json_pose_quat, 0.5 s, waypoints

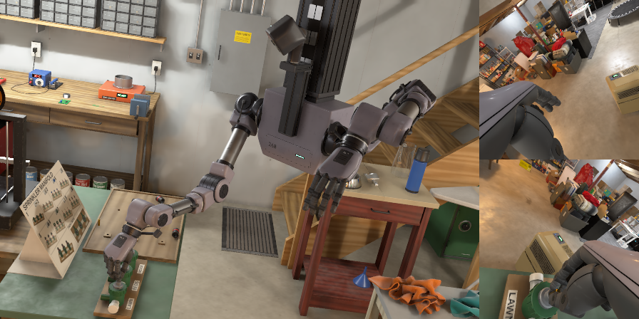R 665 -179 120, 0 0 -100, 99 17 0, 1, tips 15 37 124, 21 54 126, 5 52 126, -12 41 60, -27 39 54. L 592 425 634, 0 0 -100, -100 0 0, 96, tips 15 12 123, 26 -105 124, 5 -106 125, -16 -106 122, -40 -102 103. Base. Camera 1662 929 1148, -76 -54 -36, -62 77 16
{"right": {"position": [0.665, -0.179, 0.120], "rotation": [0.002, -0.644, -0.765, 0.000], "gripper": 0.001, "thumb": [0.015, 0.037, 0.124], "index": [0.021, 0.054, 0.126], "middle": [0.005, 0.052, 0.126], "ring": [-0.012, 0.041, 0.060], "little": [-0.027, 0.039, 0.054]}, "left": {"position": [0.592, 0.425, 0.634], "rotation": [0.000, -0.707, 0.707, -0.001], "gripper": 0.096, "thumb": [0.015, 0.012, 0.123], "index": [0.026, -0.105, 0.124], "middle": [0.005, -0.106, 0.125], "ring": [-0.016, -0.106, 0.122], "little": [-0.040, -0.102, 0.103]}, "base": [0.000, 0.000, 0.000]}

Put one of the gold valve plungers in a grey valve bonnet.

{"right": {"position": [0.665, -0.178, 0.120], "gripper": 0.011, "thumb": [0.014, 0.031, 0.125], "index": [0.022, 0.061, 0.125], "middle": [0.005, 0.059, 0.126], "ring": [-0.011, 0.041, 0.060]}}
